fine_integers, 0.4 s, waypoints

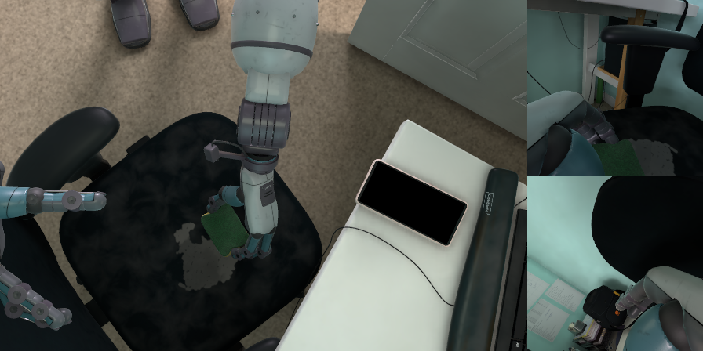R 672 -114 980, 55 83 -4, 83 -55 -4, 119, tips 21 -14 152, 30 130 154, 6 130 155. L 686 44 532, 18 -59 -79, -96 -29 0, 77, tips 22 -9 153, 30 -106 154, 6 -108 155. Camera 688 114 1678, -7 2 -100, 26 96 0
67158,-11358,98050,-16713,-8608,-15708,11900,2132,-1356,15192,2994,12956,15361,576,13024,15452,68629,4371,53189,21241,-15828,7387,7685,2181,-932,15288,2985,-10558,15434,613,-10756,15454

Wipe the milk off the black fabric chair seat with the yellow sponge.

67164,-11348,98030,-16692,-8564,-15722,11900,2125,-1353,15192,2996,12954,15362,572,13023,15453,70538,4698,61907,21288,-15783,7438,6122,2161,-1446,15296,2980,-10302,15439,606,-10525,15408
